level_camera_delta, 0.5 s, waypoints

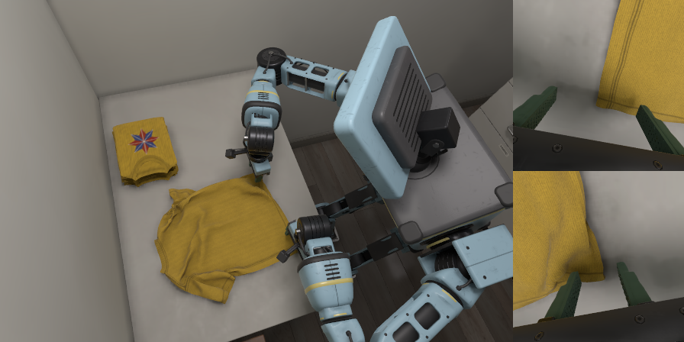R 81 1012 506, 1 100 2, -32 -1 95, 50. L 209 1008 244, 0 100 -1, -40 1 91, 110. Base. Camera 1053, 7 89 45, 100 -8 0

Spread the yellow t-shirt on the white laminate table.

R500524500 L500523500500500500500 B500500500
